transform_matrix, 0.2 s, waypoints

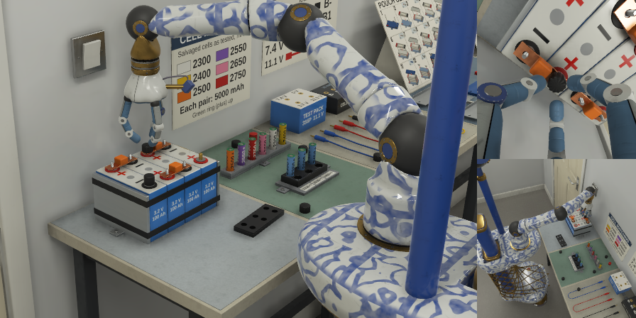R 648 69 157, 0 0 -100, -23 97 0, 29, tips 0 -22 146, 19 11 147, -19 11 146. Base. Camera -502 1179 853, 57 -70 -43, -77 -63 2
matrix: -0.972 -0.234 0.000 0.648 -0.234 0.972 0.002 0.069 0.000 0.002 -1.000 0.157; gripper: 0.029; thumb: 0.000 -0.022 0.146; index: 0.019 0.011 0.147; middle: -0.019 0.011 0.146
base: 0.000 0.000 0.000

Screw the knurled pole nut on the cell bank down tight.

matrix: -0.777 -0.629 0.007 0.648 -0.629 0.778 0.001 0.069 -0.007 -0.004 -1.000 0.157; thumb: 0.000 -0.023 0.147; middle: -0.020 0.011 0.146
